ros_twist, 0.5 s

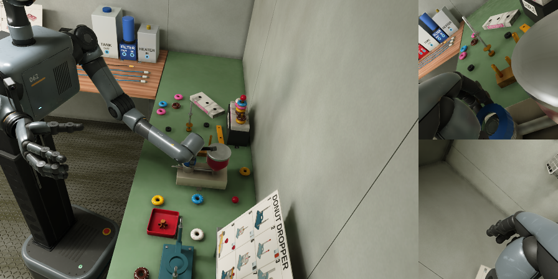R 489 -322 663, 93 37 -3, 37 -93 1, 96, tips 17 -13 122, 29 106 123, 6 107 125, -18 107 121. L 562 263 126, 1 0 -100, 56 -83 0, 52, tips 17 -13 124, 27 -82 125, 6 -81 125, -14 -43 56. Base. Camera 912 -717 1171, -20 73 -66, 92 36 12

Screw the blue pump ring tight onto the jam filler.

right_twist: {linear: {x: 0.000, y: 0.000, z: 0.000}, angular: {x: 0.00, y: 0.00, z: 0.00}}
right_gripper: {position: 0.096}
right_thumb: {thumb_x: 0.000, thumb_y: 0.000, thumb_z: 0.000}
right_index: {index_x: 0.000, index_y: 0.000, index_z: 0.000}
right_middle: {middle_x: 0.000, middle_y: 0.000, middle_z: 0.000}
right_ring: {ring_x: 0.000, ring_y: 0.000, ring_z: 0.000}
left_twist: {linear: {x: -0.001, y: -0.002, z: -0.027}, angular: {x: 0.00, y: 0.00, z: 0.00}}
left_gripper: {position: 0.037}
left_thumb: {thumb_x: 0.000, thumb_y: 0.000, thumb_z: 0.000}
left_index: {index_x: 0.000, index_y: 0.000, index_z: 0.000}
left_middle: {middle_x: 0.000, middle_y: 0.000, middle_z: 0.000}
left_ring: {ring_x: 0.000, ring_y: 0.000, ring_z: 0.000}
cmd_vel: {linear: {x: 0.000, y: 0.000}, angular: {z: 0.000}}
